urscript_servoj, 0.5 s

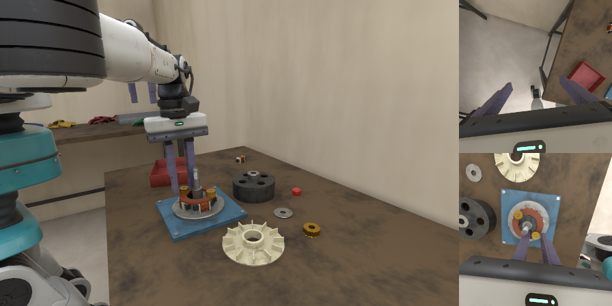R joints 83 96 -86 133 88 -87 152, 287 -388 63, 0 0 -100, -90 43 0, 28. L joints 125 16 -114 76 125 -87 52, 500 80 240, 0 0 -100, 0 -100 0, 128. Torso joints 349. Base. Camera -35 -801 292, 74 61 -29, 63 -78 -5
servoj([1.4495, 1.6837, -1.5045, 2.3260, 1.5426, -1.5222, 2.6559]) # right
rq_move(199) # right
servoj([2.1799, 0.2748, -1.9810, 1.3259, 2.1896, -1.5242, 0.9133]) # left
rq_move(0) # left
set_torso([0.349])
set_base([0.000, 0.000, 0.0000])

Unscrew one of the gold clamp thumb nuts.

servoj([1.4386, 1.6956, -1.4836, 2.3381, 1.5501, -1.5274, 1.8530]) # right
rq_move(254) # right
servoj([2.1835, 0.2741, -1.9788, 1.3214, 2.1923, -1.5303, 0.9113]) # left
set_torso([0.346])
